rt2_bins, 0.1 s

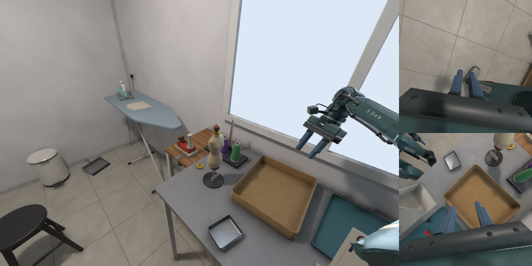R 432 -543 1095, 2 43 -90, 100 -6 -1, 44. L 62 354 486, 21 -1 -98, 49 -86 12, 15. Base. Camera 119 -27 1449, 81 -28 -51, -33 -95 0

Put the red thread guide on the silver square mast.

0 128 128 128 128 128 128 153 128 128 128 128 128 128 220 115 120 124
